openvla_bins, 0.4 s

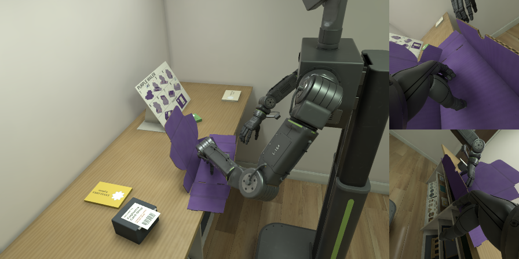R 280 51 1396, -8 91 41, -75 21 -62, 69, tips 13 -2 105, 17 79 107, 4 82 105, -11 81 102, -23 83 88. L 79 170 1263, 7 85 53, -8 53 -84, 58, tips 11 -4 105, 18 -75 105, 4 -75 104, -10 -76 102, -23 -77 91. Base. Camera 1629, -7 -85 -53

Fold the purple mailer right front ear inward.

80 140 126 147 160 117 147 129 145 129 128 122 130 128 122 128 128 128 128 128 127 129 128 128 128 128 128 128 185 128 128 128 128 128 128 128 128 128 128 128 128 128 128 128 128 128 128
